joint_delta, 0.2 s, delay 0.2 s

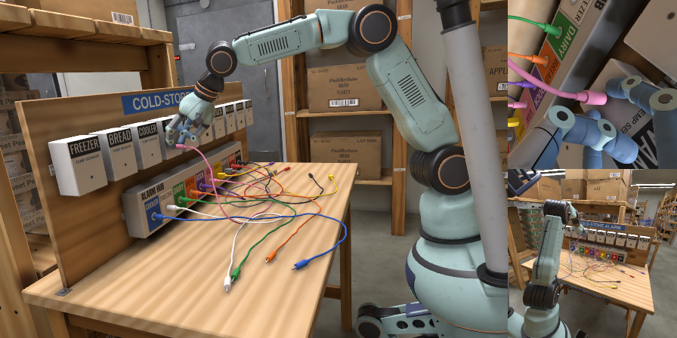R joints -21 9 79 -20 47 28, 612 163 220, 57 1 -82, 82 2 57, 34, tips 0 28 101, 20 11 147, -20 12 147. Torso joints 81. Base. Camera 103 909 371, 37 -89 -26, -93 -36 -8

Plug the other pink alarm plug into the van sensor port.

R487471555471479540499t500500501i500500500m500500500 B500500500
